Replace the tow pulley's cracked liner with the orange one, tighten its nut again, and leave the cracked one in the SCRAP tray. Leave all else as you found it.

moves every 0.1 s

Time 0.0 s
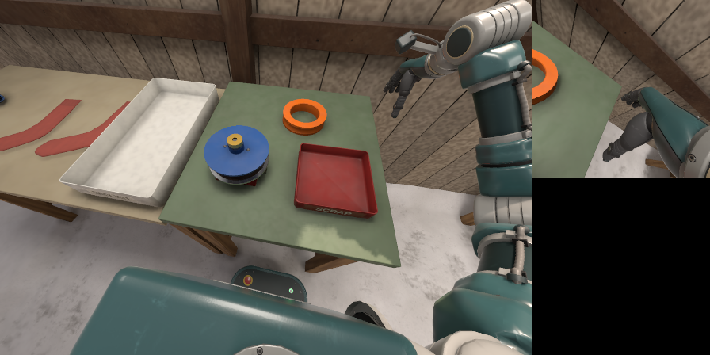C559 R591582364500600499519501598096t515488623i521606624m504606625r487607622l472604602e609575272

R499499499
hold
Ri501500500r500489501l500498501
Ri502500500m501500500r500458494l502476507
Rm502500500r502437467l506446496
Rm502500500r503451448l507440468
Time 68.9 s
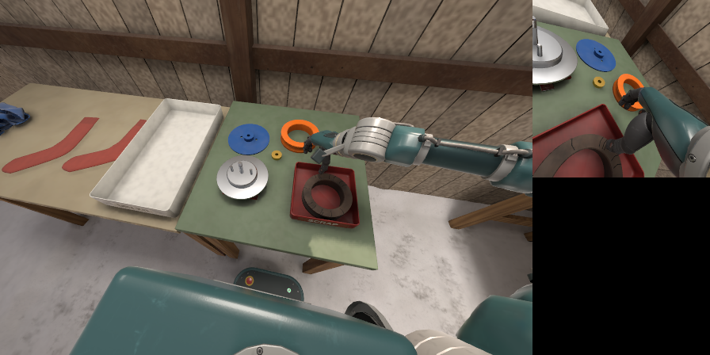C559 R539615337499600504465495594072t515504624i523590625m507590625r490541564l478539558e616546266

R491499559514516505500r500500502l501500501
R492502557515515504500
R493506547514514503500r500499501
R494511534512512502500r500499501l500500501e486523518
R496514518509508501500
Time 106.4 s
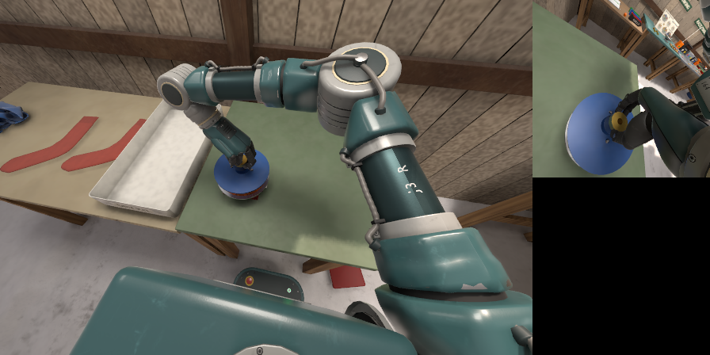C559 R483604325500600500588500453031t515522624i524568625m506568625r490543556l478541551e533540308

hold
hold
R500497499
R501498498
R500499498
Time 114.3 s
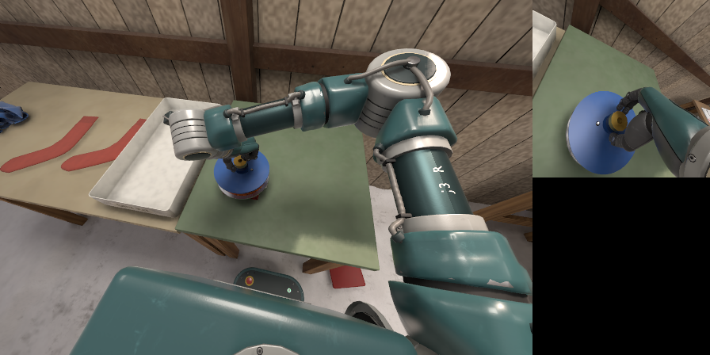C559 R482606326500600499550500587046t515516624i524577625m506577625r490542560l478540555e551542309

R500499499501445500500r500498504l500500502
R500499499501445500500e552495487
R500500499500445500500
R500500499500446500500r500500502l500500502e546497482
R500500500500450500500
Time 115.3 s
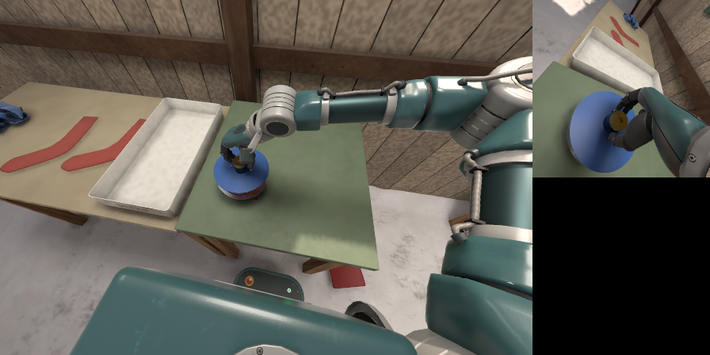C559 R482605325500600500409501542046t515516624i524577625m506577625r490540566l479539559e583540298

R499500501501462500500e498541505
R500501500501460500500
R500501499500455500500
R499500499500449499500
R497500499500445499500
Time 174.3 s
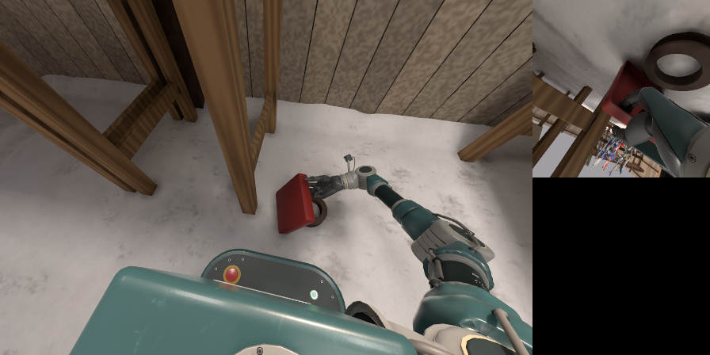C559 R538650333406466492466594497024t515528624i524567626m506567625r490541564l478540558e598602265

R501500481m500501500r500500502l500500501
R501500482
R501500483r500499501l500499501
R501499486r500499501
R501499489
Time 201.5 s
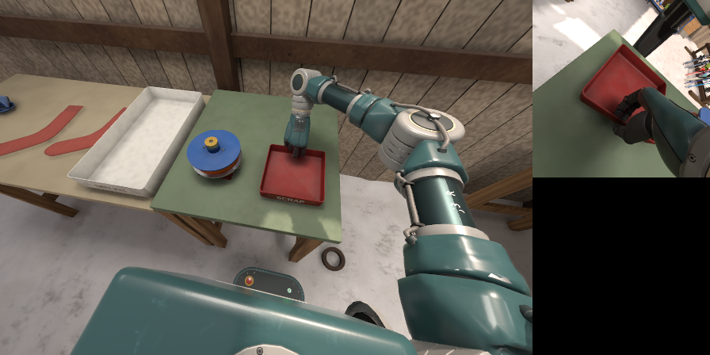C559 R530627353502599512484512402010t514533624i525558624m505558625r490542557l478541552e570562304

R499478499t501483500i499519501m501519500r500499506l500499503
R499469499501501500500i499512501
R502459497501503500500r500499505l501500502
R506453494502508500500i500501500r500500502
R516458489501519500500t500499500r500500502
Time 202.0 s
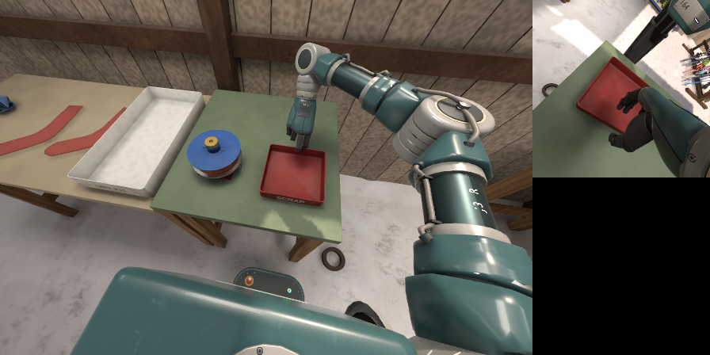C559 R531609352503599514479514403050t515515624i524579626m506579625r490540565l479539557e575554303

R525469485501530500500l500500502
R532482482500537500500
R534490480500540500500
R535495480499541500500
R534496480499541500500
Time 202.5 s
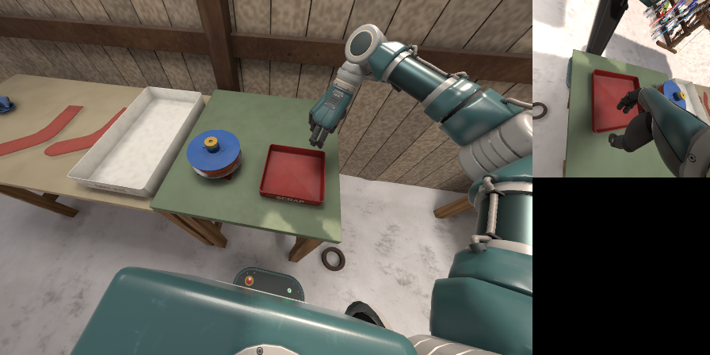C559 R545600345510599511431515429050t515514624i524579626m506579625r490540566l479539559e598553288

R534497481500541500500
R534497481500541500500
R535497480500541501500
R535496480500541501500
R535496481500541500500
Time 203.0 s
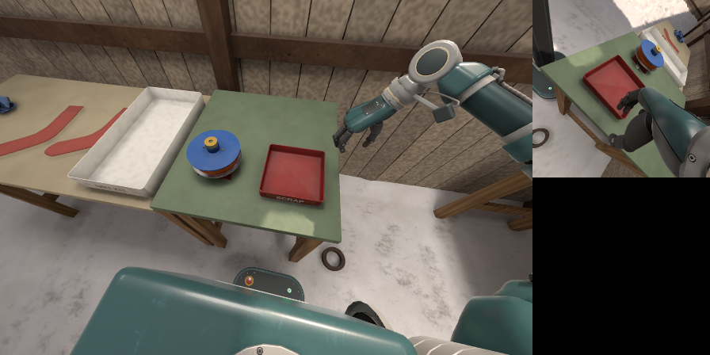C559 R565598334515599500401515501050t515514624i524579626m506579625r490540566l479539559e617554264

R535497481499540500500
R535497481500540500500
R536497480500541500500
R535497480500541501500
R535497480500541501500
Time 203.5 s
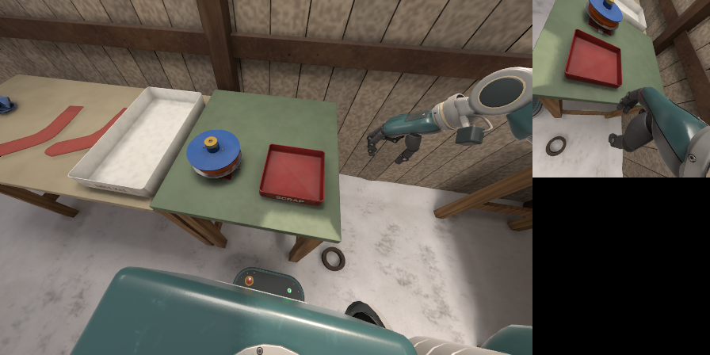C559 R584597324511599490427515566050t515514624i524579626m506579625r490540566l479539559e625553238

R535496480500541500500
R536496480500541500500
R536497480499540500500
R536497480499540500500
R535497480500541500500
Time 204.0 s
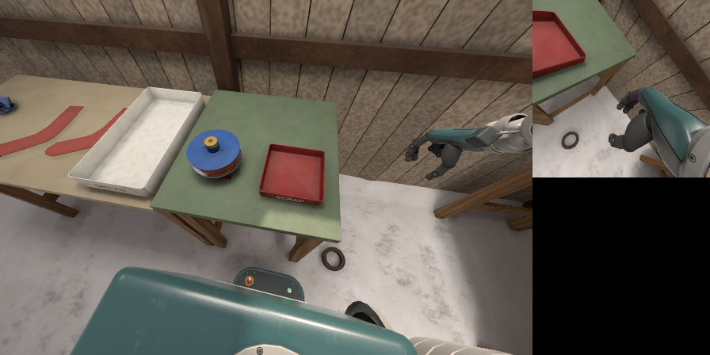C559 R601596315502599485482515597050t515514624i524579626m506579625r490540566l479539559e626552219

R535497480500541500500
R535496480500541500500
R535496480500541500500e498501483
R534497480500539500500
R531497481500536500500
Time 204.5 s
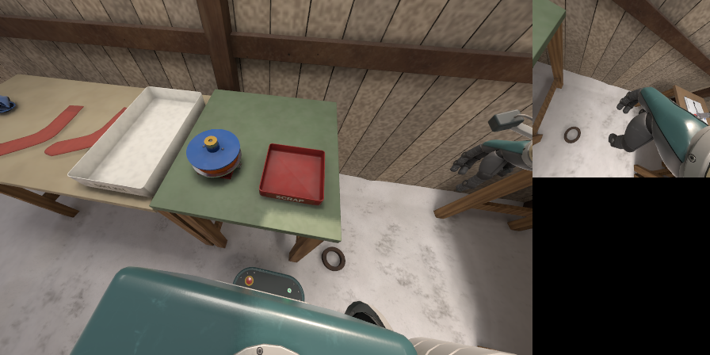C559 R621594305491599488557515581050t515514624i524579626m506579625r490540566l479539559e625551208

R524497485500528500500
R516498490500520500500
R509499494499511500500
R504500497499506500500
Re500503499
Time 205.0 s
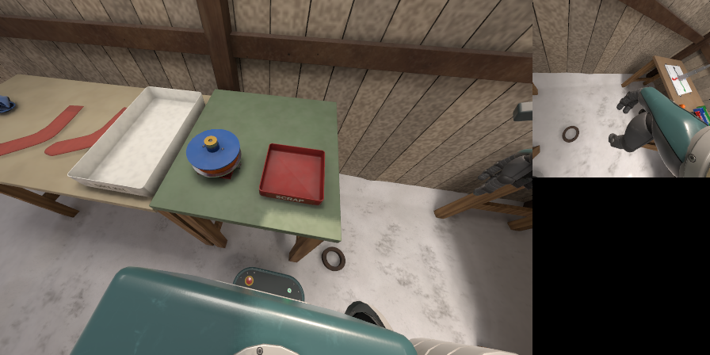C559 R630593300487599491580515558050t515514624i524579626m506579625r490540566l479539559e624551207

hold
hold
R498499499
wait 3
R498498499
hold
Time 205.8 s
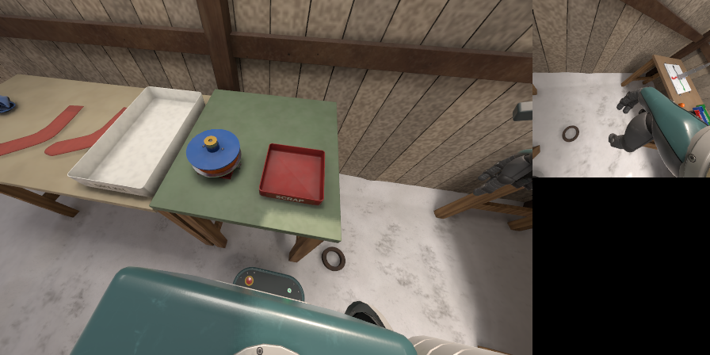C559 R630593300487599491580515558050t515514624i524579626m506579625r490540566l479539559e624551207

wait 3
R499501499
R499504499e500505498
R499508499e500510499
R499512499e500514499
R499514500e500516499
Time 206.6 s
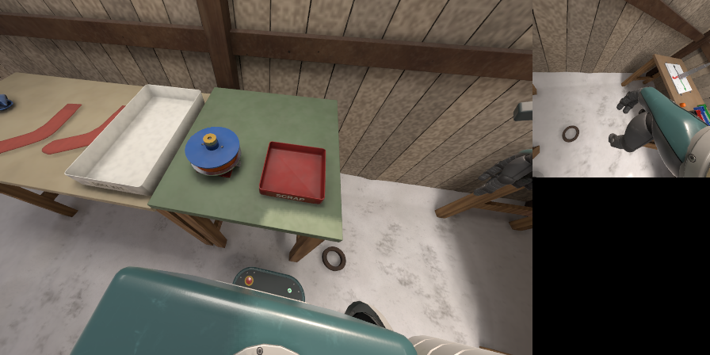C559 R630593300487599491580515558050t515514624i524579626m506579625r490540566l479539559e624551207

R499518500e500518499
R499521499e500520498
R498524499e499521498
R498525499e500521498
R499523499e500521498
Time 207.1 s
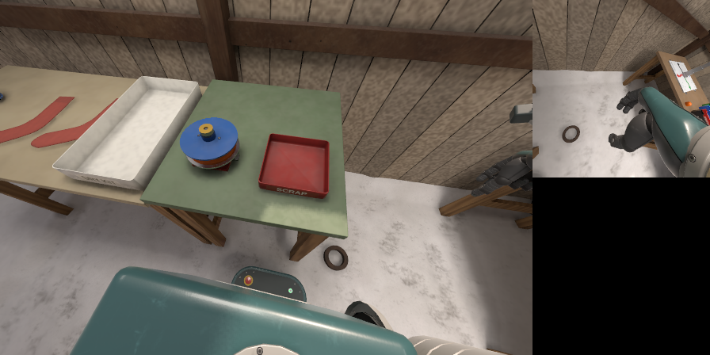C559 R630594300487599491580515558050t515514624i524579626m506579625r490540566l479539559e624552207

R499520499e500521498
R499519499e500521499
R499520500e500521499
R499520500e500521499
R499519499e500521499
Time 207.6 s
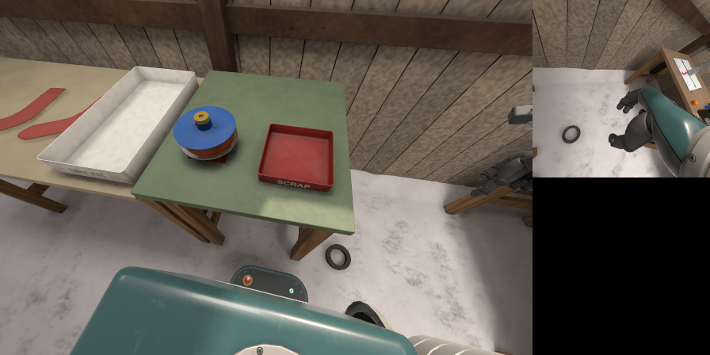C559 R630595300487599491580515558050t515514624i524579626m506579625r490540566l479539559e624551207

R499520499e500521498
R499520499e500520498
R499520499e500519499
R498517499e500519499
R498517500e500519499
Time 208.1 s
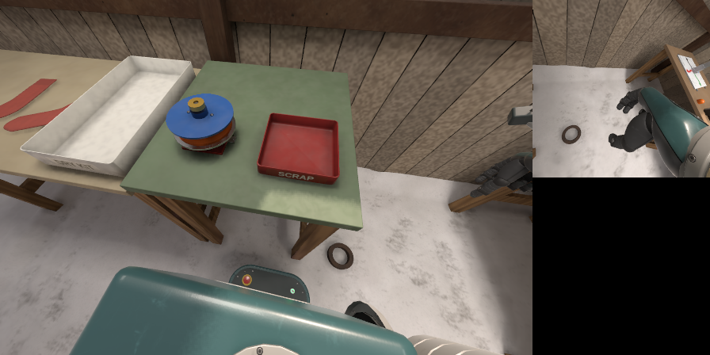C559 R630595300487599491580515558050t515514624i524579626m506579625r490540566l479539559e624551207

R499517500e500519499
R499518500e500519499
R499519499e500519498
R499518499e500519498
R499518499e500519498
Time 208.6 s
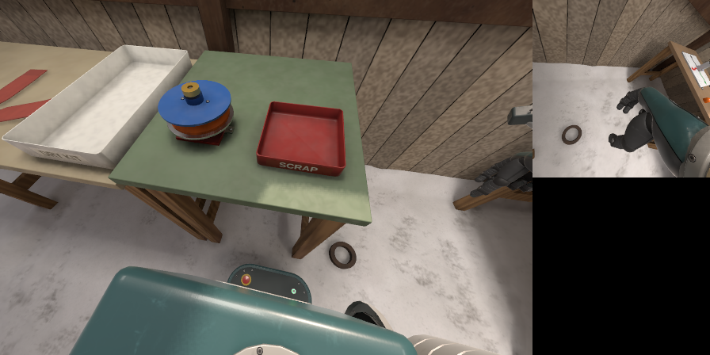C559 R630595300487599491580515558050t515514624i524579626m506579625r490540566l479539559e624551207

R499517499e500519499
R499518500e500519499
R499518500e500519499
R499519500e500519499
R499517499e500519499
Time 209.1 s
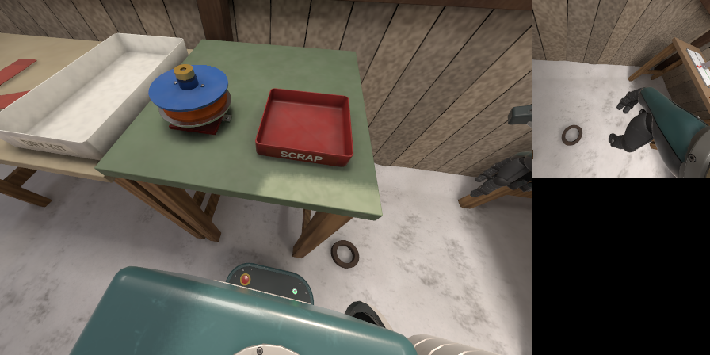C559 R630595300487599491580515558050t515514624i524579626m506579625r490540566l479539559e624553207

R499518499e500519498
R499517499e500519499
R499518499e500519499
R499518500e500519499
R499519500e500518499
